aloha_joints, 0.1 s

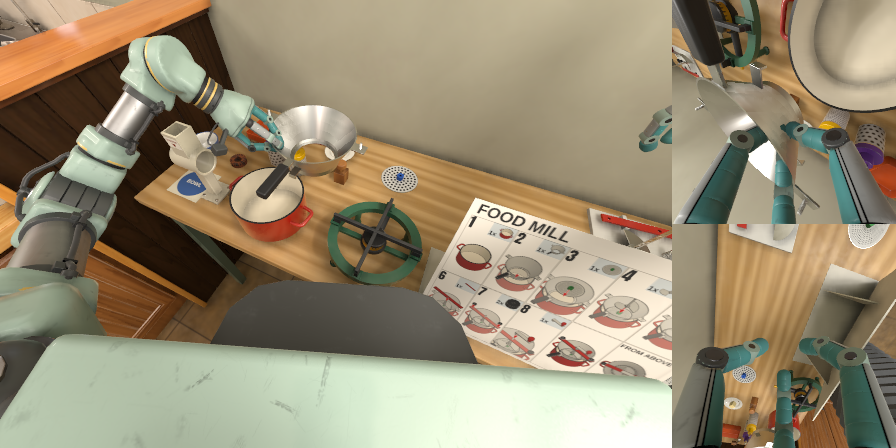R joints 140 65 -127 83 -118 128 3, 440 -506 347, -1 0 -100, -82 57 0, 41, tips 0 -29 147, 25 14 146, -25 14 146. L joints 62 43 -42 94 -118 102 117, 559 175 220, 15 -63 -77, -24 73 -64, 0, tips 0 10 146, 5 -2 146, -4 -3 146. Torso joints 413. Base. Head 4 57. Camera 97 4 595, 54 4 -84, 7 -100 0
[1.080, 0.752, -0.733, 1.632, -2.068, 1.784, 2.043, 0.00, 0.000, 0.010, 0.146, 0.005, -0.002, 0.146, -0.004, -0.003, 0.146, 2.446, 1.141, -2.218, 1.454, -2.057, 2.228, 0.048, 0.29, 0.000, -0.029, 0.147, 0.025, 0.014, 0.146, -0.025, 0.014, 0.146, 0.413, 0.000, 0.000, 0.000, 0.067, 0.991]

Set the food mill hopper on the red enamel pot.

[1.010, 0.920, -0.689, 1.649, -1.938, 1.813, 1.851, 0.23, 0.000, -0.013, 0.131, -0.026, 0.015, 0.116, 0.026, 0.016, 0.116, 2.446, 1.141, -2.218, 1.454, -2.058, 2.228, 0.049, 0.29, 0.000, -0.029, 0.147, 0.025, 0.014, 0.147, -0.025, 0.014, 0.147, 0.413, 0.000, 0.000, 0.000, 0.067, 0.991]
